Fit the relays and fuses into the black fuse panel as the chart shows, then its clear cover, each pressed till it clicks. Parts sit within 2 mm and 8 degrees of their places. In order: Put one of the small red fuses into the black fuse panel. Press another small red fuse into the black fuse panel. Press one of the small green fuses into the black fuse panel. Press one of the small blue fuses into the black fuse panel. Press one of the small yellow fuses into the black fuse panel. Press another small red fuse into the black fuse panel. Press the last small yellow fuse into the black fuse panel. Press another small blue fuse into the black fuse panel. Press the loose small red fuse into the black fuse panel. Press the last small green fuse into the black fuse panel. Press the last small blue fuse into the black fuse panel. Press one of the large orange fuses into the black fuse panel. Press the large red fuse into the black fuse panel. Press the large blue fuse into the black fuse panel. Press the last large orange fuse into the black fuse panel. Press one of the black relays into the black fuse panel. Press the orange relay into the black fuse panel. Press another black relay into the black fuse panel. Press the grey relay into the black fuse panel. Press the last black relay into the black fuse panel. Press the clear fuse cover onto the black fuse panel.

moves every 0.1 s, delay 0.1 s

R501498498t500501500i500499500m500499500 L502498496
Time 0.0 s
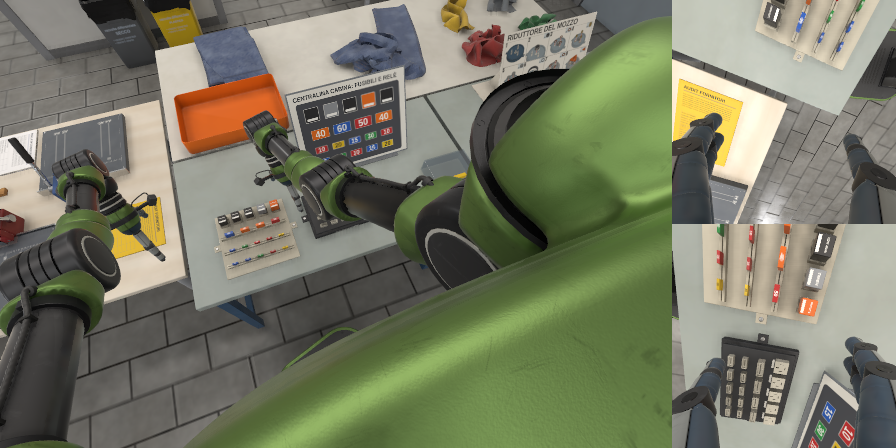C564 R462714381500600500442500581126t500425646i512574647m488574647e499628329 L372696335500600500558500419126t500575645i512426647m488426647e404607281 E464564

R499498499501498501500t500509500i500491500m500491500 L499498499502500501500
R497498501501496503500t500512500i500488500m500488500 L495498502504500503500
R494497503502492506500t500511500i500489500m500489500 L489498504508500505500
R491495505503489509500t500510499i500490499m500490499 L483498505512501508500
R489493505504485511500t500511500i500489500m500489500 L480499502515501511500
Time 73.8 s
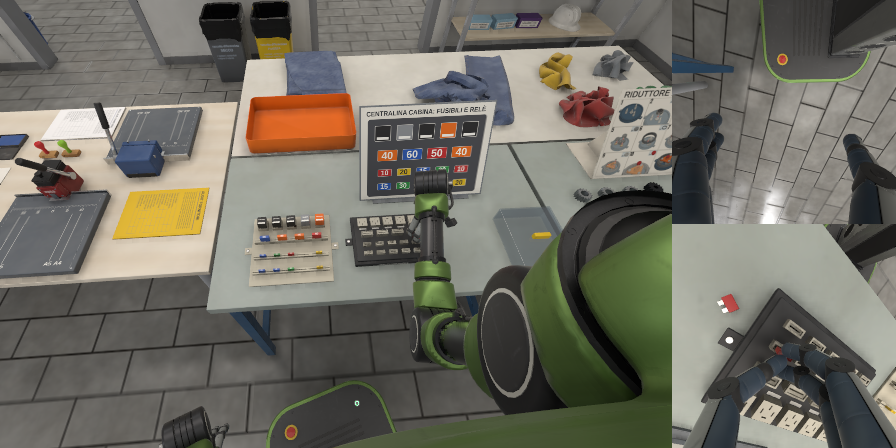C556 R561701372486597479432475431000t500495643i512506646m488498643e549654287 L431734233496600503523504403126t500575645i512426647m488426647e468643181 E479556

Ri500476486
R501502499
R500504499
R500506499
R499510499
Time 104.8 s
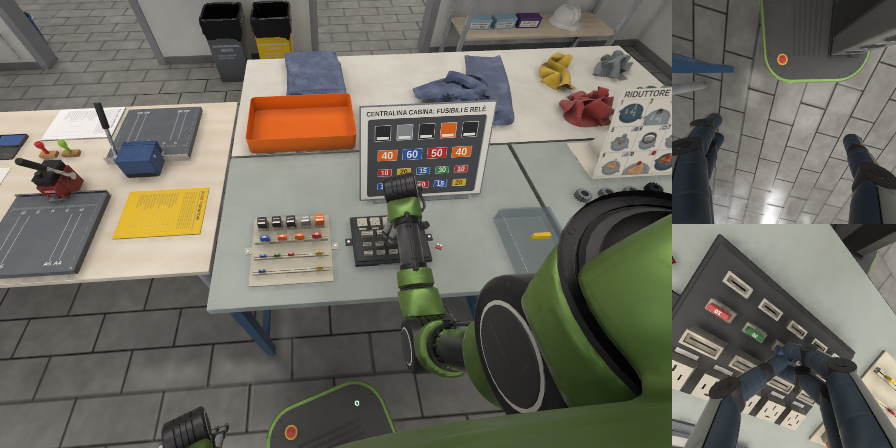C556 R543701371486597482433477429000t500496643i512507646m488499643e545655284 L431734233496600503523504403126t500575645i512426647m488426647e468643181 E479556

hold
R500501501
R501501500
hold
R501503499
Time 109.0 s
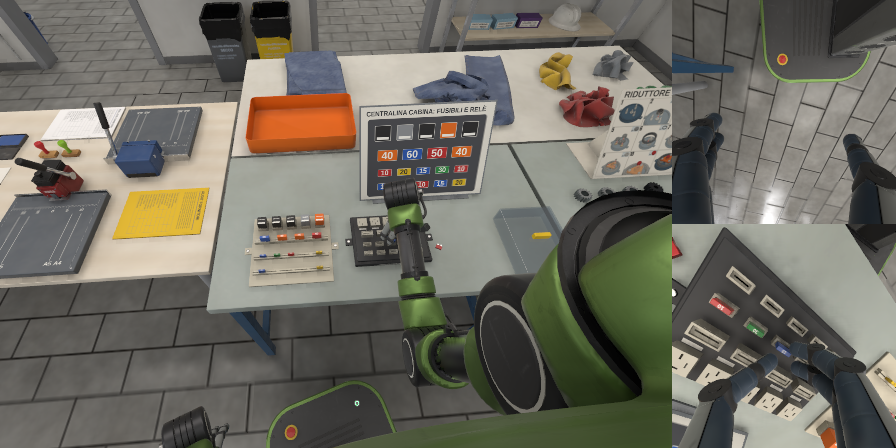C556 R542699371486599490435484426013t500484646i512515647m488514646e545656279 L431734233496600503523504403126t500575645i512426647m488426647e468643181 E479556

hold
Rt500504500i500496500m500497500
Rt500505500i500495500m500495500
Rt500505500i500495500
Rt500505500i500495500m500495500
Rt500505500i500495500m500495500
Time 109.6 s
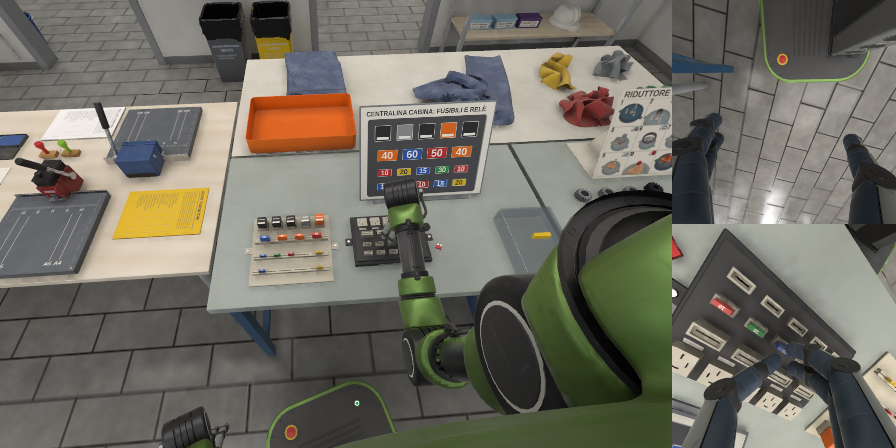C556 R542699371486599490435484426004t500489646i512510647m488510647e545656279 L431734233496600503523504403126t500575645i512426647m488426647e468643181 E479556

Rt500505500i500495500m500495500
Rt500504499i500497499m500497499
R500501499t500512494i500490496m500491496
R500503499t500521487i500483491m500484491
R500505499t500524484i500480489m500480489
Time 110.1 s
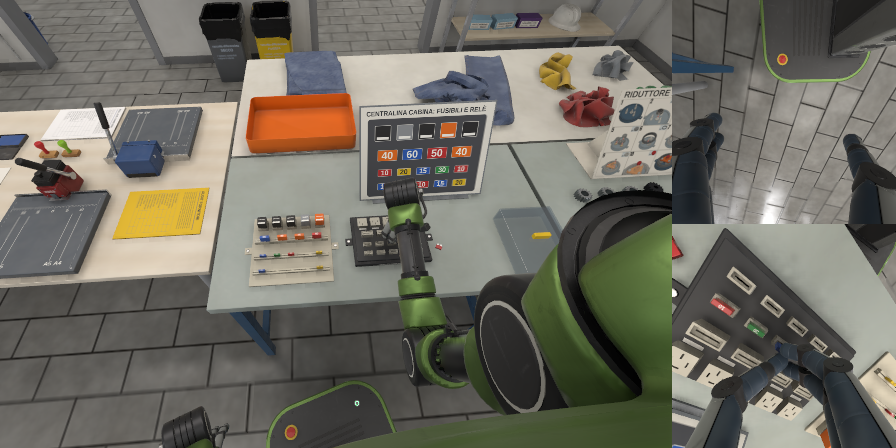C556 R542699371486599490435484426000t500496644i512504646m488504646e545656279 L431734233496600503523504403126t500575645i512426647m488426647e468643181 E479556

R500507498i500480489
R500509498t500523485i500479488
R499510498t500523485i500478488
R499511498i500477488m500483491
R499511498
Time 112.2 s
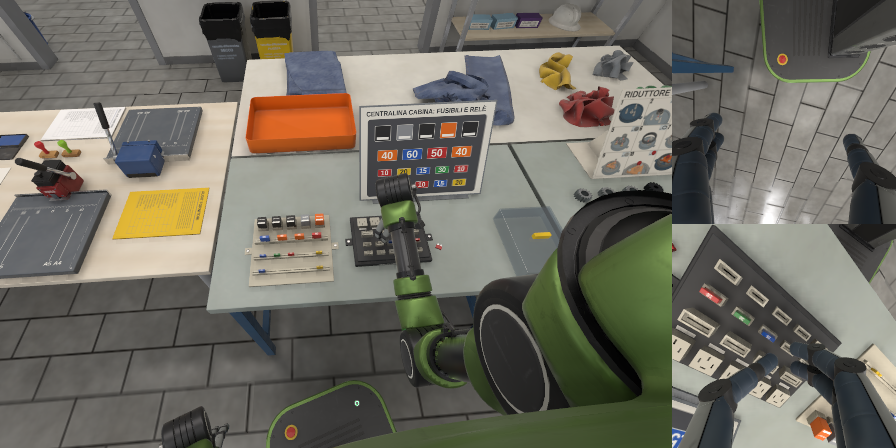C556 R536694370487599491435484426013t500485645i512515647m488514646e544656279 L431734233496600503523504403126t500575645i512426647m488426647e468643181 E479556

R438499491
R434499491
R432500490
R431500490
R432501490
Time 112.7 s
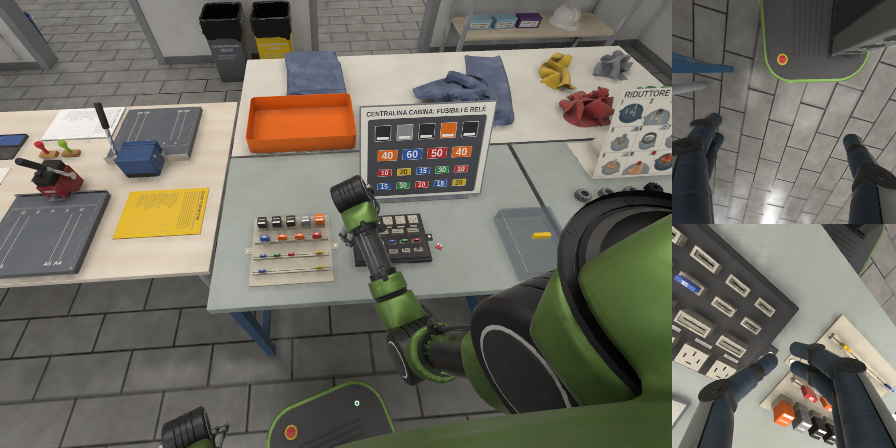C556 R510694367487599491435485426013t500485645i512515647m488514646e539655281 L431734233496600503523504403126t500575645i512426647m488426647e468643181 E479556

R436504490
R449513493
R464524494
R480529497
R492528498
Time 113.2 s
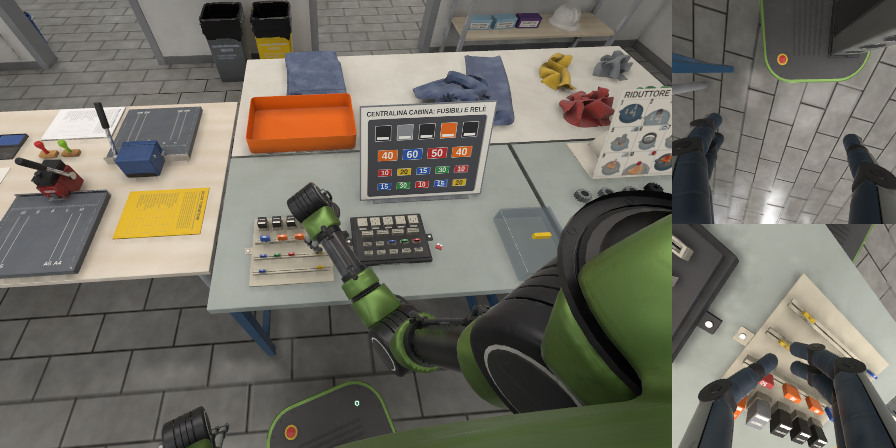C556 R488699364487599490435485426013t500485645i512515647m488514646e532653286 L431734233496600503523504403126t500575645i512426647m488426647e469643181 E479556

R498520499
R500512499
hold
R500502499
hold
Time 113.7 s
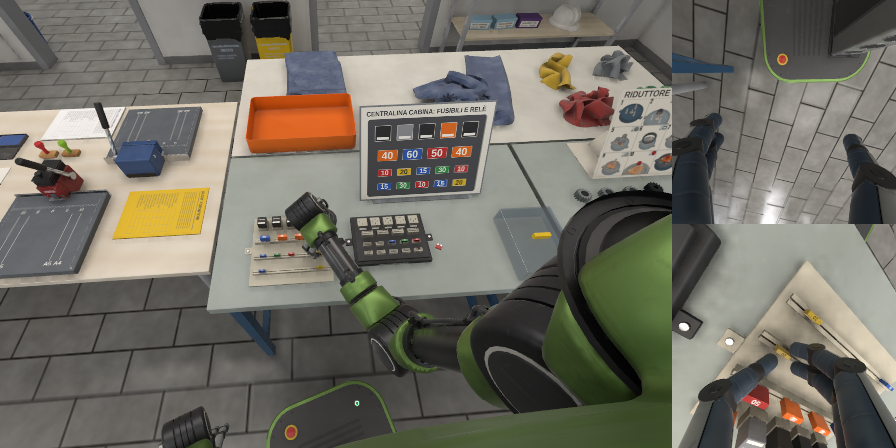C556 R486706364487599490435484426013t500485645i512515647m488514646e531653285 L431734233496600503523504403126t500575645i512426647m488426647e468643181 E479556

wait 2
Rt500504500i500495500m500496500
Rt500505500
Rt500505500i500494500m500495500
Rt500505500i500494500m500495500
Rt500505500i500494500m500495500
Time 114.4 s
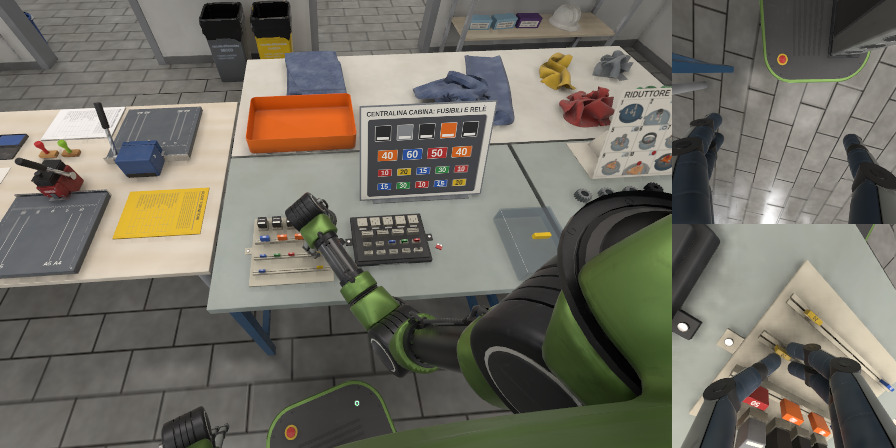C556 R486706364487599491435484426004t500489646i512510647m488510646e531653285 L431734233496600503523504403126t500575645i512426647m488426647e468643181 E479556

Rt500505500m500495500
Rt500505497i500495497m500497498
Rt500510494i500491495m500494496
R501499499t500514492i500487493m500491495
R501495499m500493496
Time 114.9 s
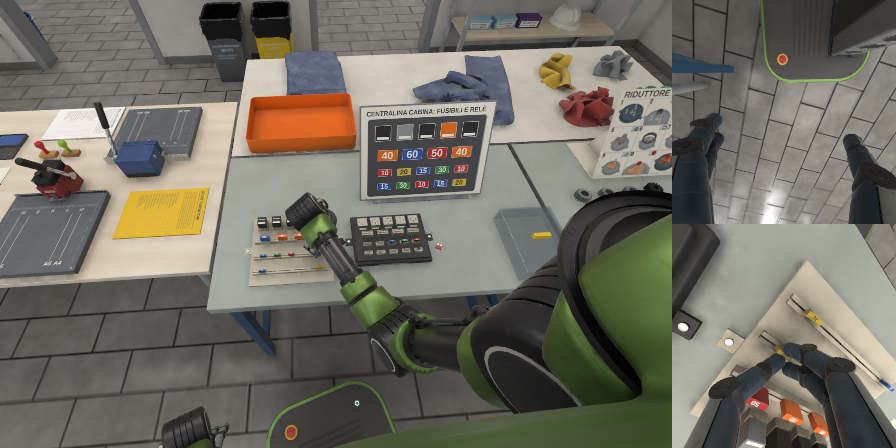C556 R486706364487599491435484426000t500493645i512508647m488504646e531653285 L431734233496600503523504403126t500575645i512426647m488426647e468643181 E479556

R501489499i500486493m500493497
R501481500
R503474500
R514471502499501500500i500486494
R527473504498501500500
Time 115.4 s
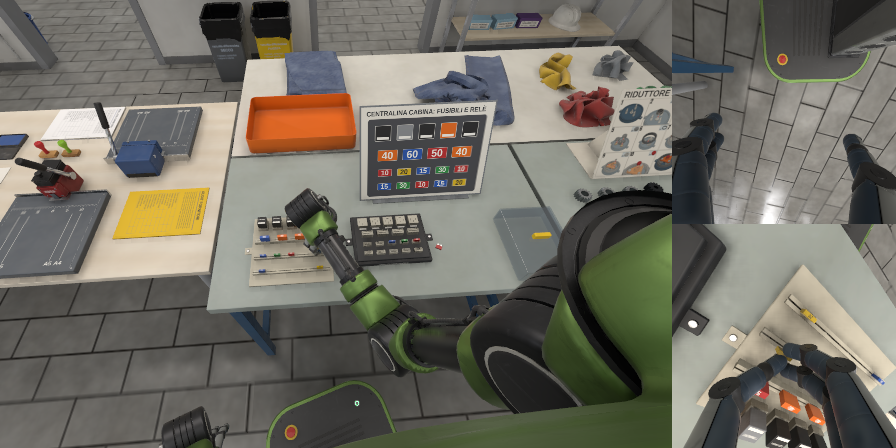C556 R487701364487599491435484426000t500495644i512507646m488502644e531653285 L431734233496600503523504403126t500575645i512426647m488426647e468643181 E479556

R544481506497501500500
R556490507497501500500
R563496508496501500500
R565499508496501500500
R565499508497501500500
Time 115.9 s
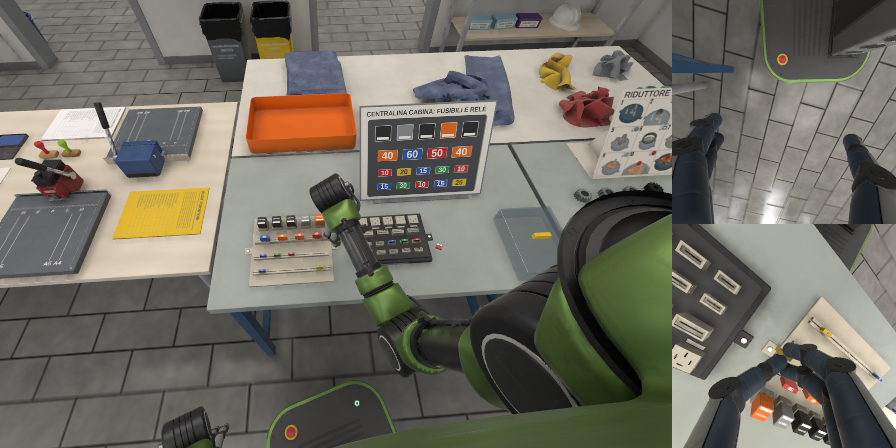C556 R501694366486598488434482427000t500495644i512507647m488502644e536654285 L431734233496600503523504403126t500575645i512426647m488426647e469643181 E479556

R563500507497501500500
R557502507497501499500
R548505506497501499500
R534511504
R521515502t500511495i500485493
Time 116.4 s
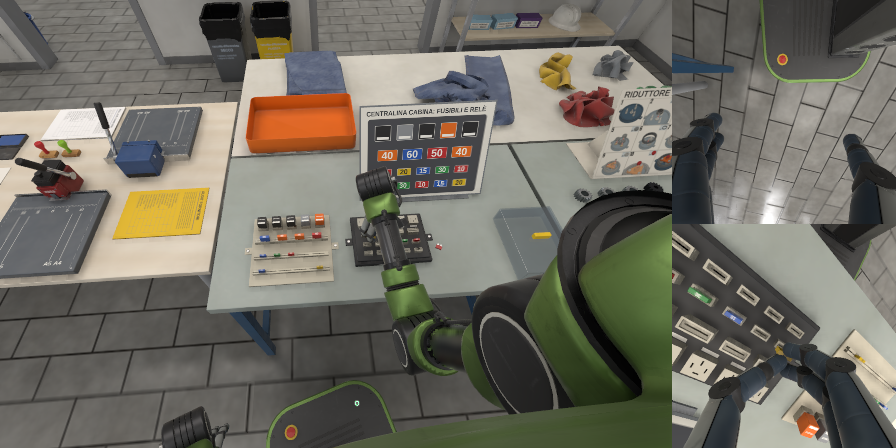C556 R528694370486597482433477429000t500495644i512507647m488502644e542655285 L431734233496600503523504403126t500575645i512426647m488426647e468643181 E479556

R509514500
R503510499
hold
R500502499
hold
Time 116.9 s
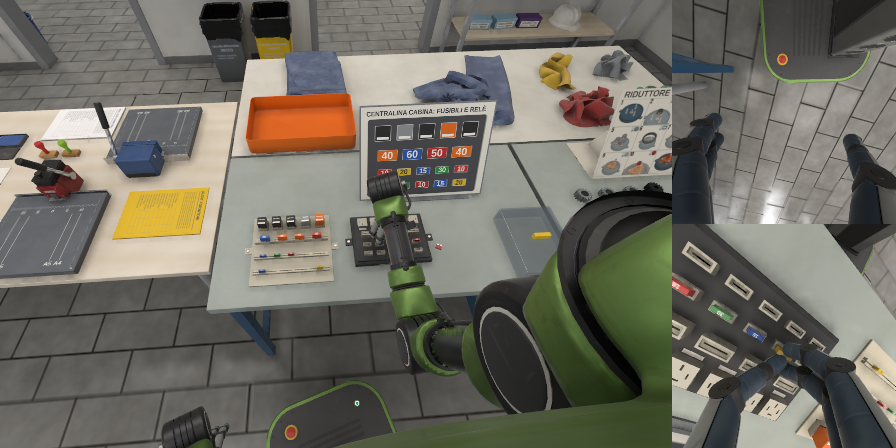C556 R533699370486597481433477430000t500494644i512507647m488501644e543655284 L431734233496600503523504403126t500575645i512426647m488426647e468643181 E479556

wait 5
R499499499
hold
hold
hold
R500500499t500514493i500482491m500492496
R500501499t500521487i500476486m500486492
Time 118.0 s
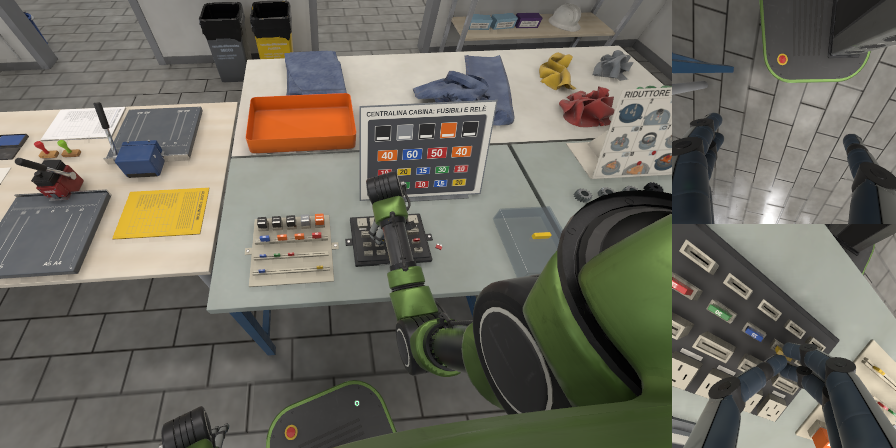C556 R533699370486597482433477429000t500494644i512507647m488501644e543655284 L431734233496600503523504403126t500575645i512426647m488426647e468643181 E479556

R499502499t500522487i500475486m500485492
R499502499t500522487
R499503499
R499503499i500475486
R498502499
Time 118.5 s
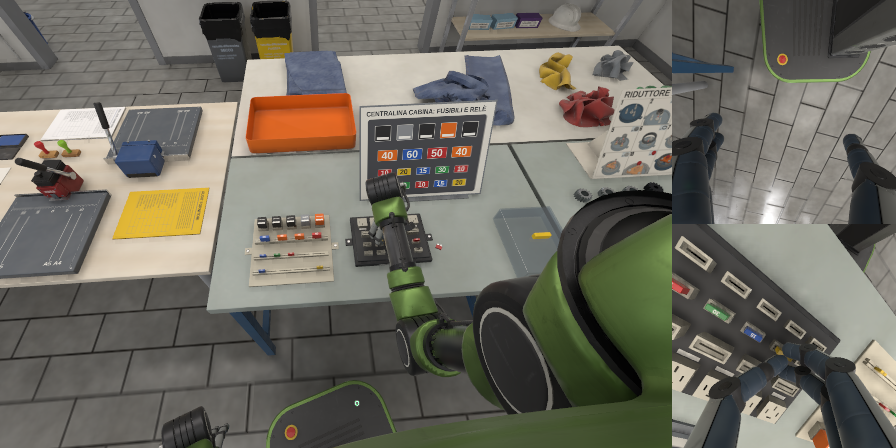C556 R533700370486597482433477429000t500495643i512507646m488499643e543655284 L431734233496600503523504403126t500575645i512426647m488426647e468643181 E479556

R498502500
R499501500
R501501501
R502501500
R502501499
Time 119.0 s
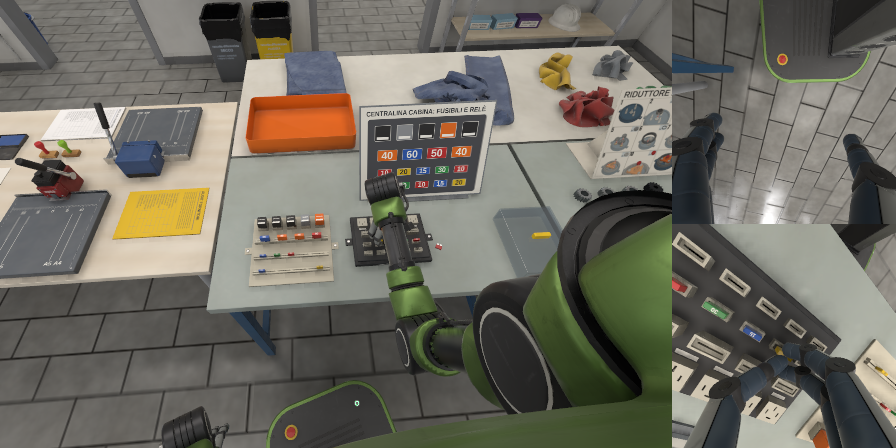C556 R533701371486597482433477429000t500496643i512507646m488499643e543655284 L431734233496600503523504403126t500575645i512426647m488426647e468643181 E479556

R501503499
R500506499
R500509499
R500511499
Rt500520488i500474485
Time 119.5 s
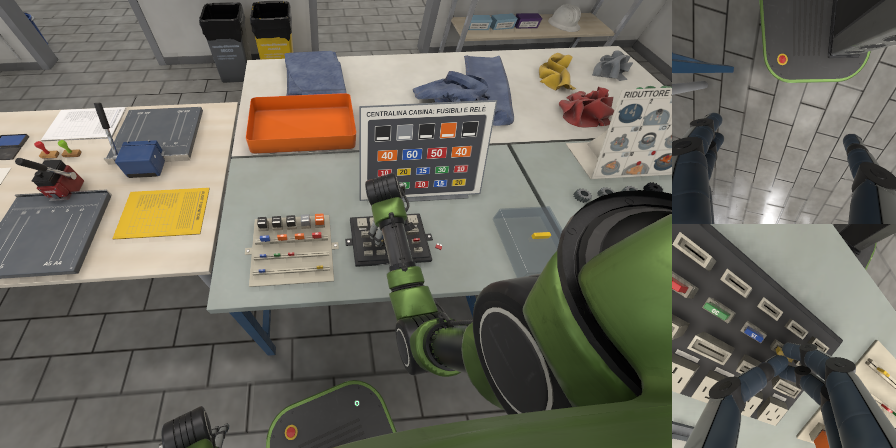C556 R533702371486597482433477429000t500496643i512507646m488499643e543655285 L431734234496600503523504403126t500575645i512426647m488426647e468643181 E479556

hold
R499504499t500522486i500477488
R499501499
R499500499
hold
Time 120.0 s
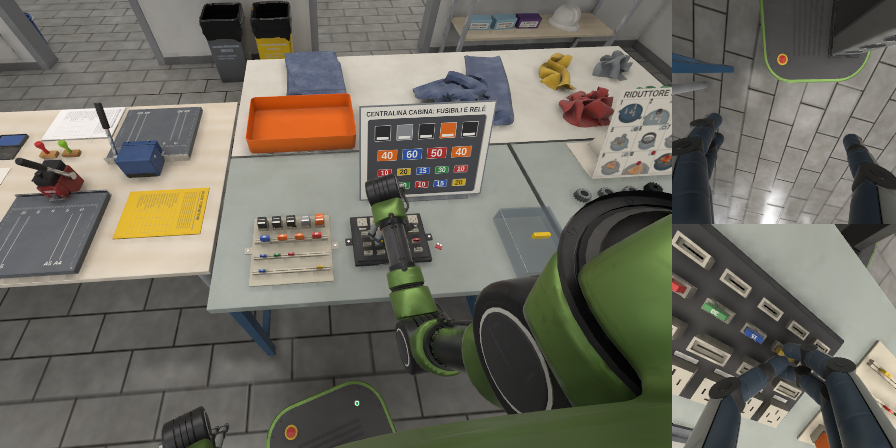C556 R533702371486597482433477430000t500496643i512507646m488499643e543655284 L431734233496600503523504403126t500575645i512426647m488426647e468643181 E479556

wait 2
R500502499
R500503499
R500504499
R500505499
hold
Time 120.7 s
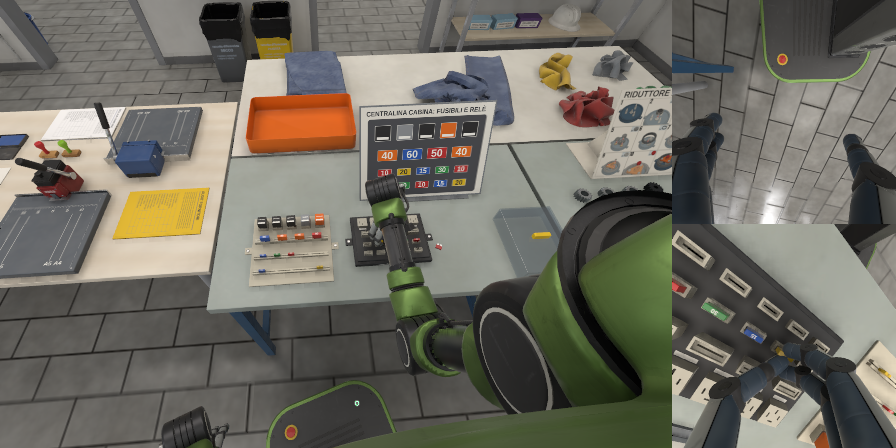C556 R533702371486597482433477429000t500496643i512507646m488499643e543655284 L431734233496600503523504403126t500575645i512426647m488426647e468643181 E479556

hold
R500503499
R500502499
R500501499
R500500499
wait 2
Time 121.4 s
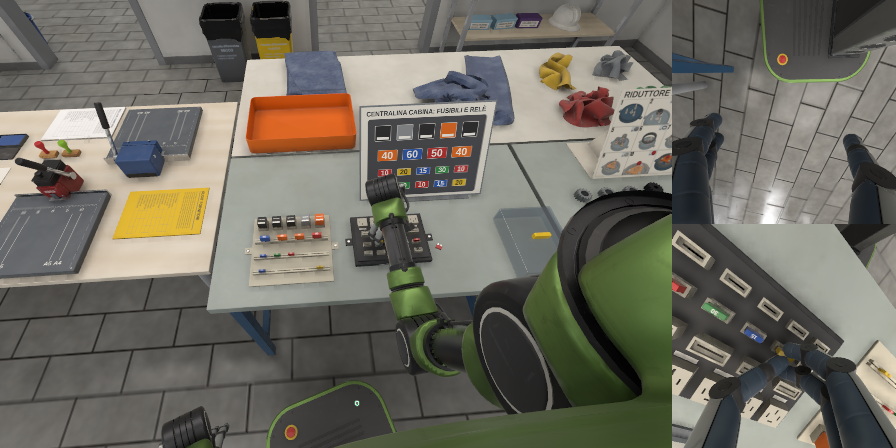C556 R533702371486597482433477430000t500496643i512507646m488499643e543655284 L431734233496600503523504403126t500575645i512426647m488426647e468643181 E479556

R500500499t500520488i500479490m500489494
Rt500515492i500483493m500493497
Rt500510495i500488495m500497499
Rt500507497i500490496m500499500
Rt500505498i500491497m500501500
Rt500504499i500493497m500501500
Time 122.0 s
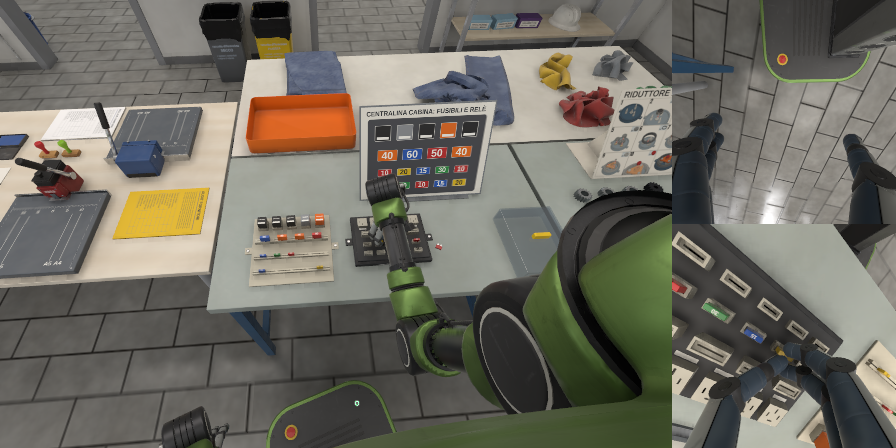C556 R533702371486597482433477429000t500495643i512508647m488501644e543655284 L431734233496600503523504403126t500575645i512426647m488426647e468643181 E479556

Rt500503499m500501500
Rt500502500i500494498m500501501
Rm500502500
Rt500502500i500495499m500502501
Rt500501499i500495498
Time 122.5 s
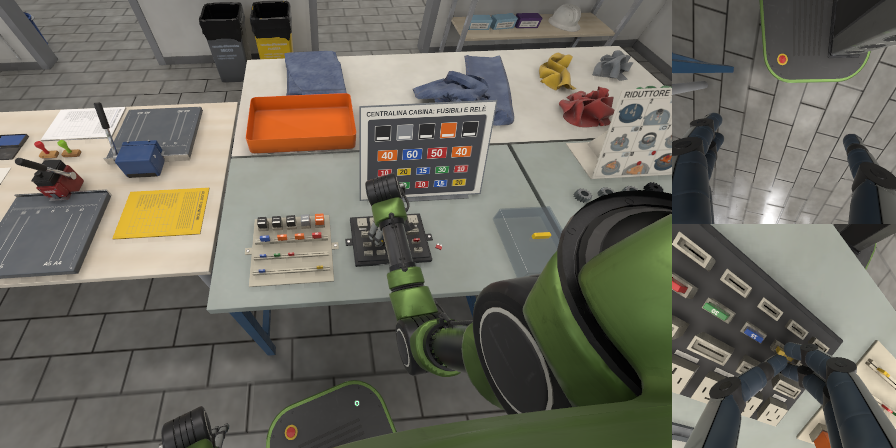C556 R533702371486597482433477429000t500495644i512508647m488503645e543655284 L431734233496600503523504403126t500575645i512426647m488426647e468643181 E479556

hold
Rt500500499i500495498m500502501
R500501499t500500501i500496499
R500500499t500500501i500497499
hold
R500500499t500499500m500501500
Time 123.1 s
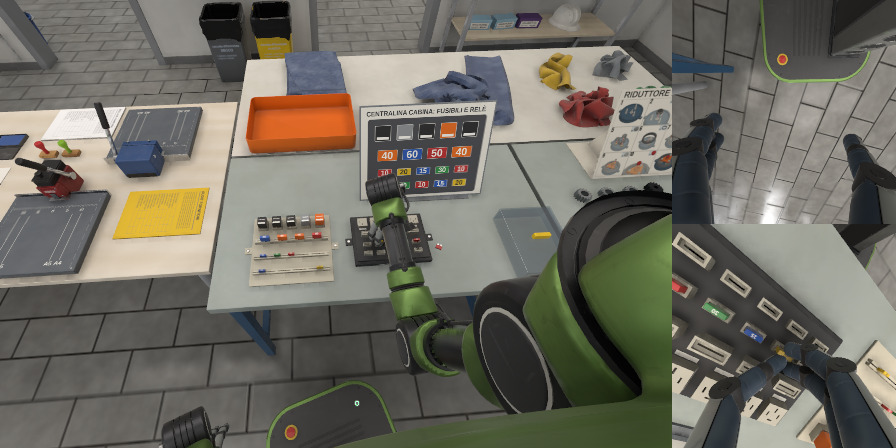C556 R533701371486597482433477429000t500494644i512508647m488505646e543655284 L431734233496600503523504403126t500575645i512426647m488426647e468643181 E479556

R500500499
Ri500498499
hold
Rm500501501
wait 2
R500499499
Rt500500501
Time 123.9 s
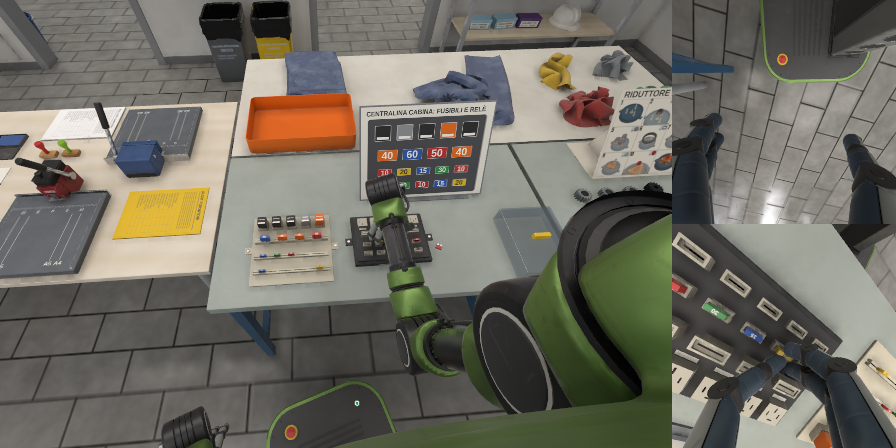C556 R533701370486597482433477429000t500493644i512508647m488507647e543655284 L431734233496600503523504403126t500575645i512426647m488426647e468643181 E479556

R500498499
hold
hold
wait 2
Ri500499500
R500498499t500499500i500501500m500501500
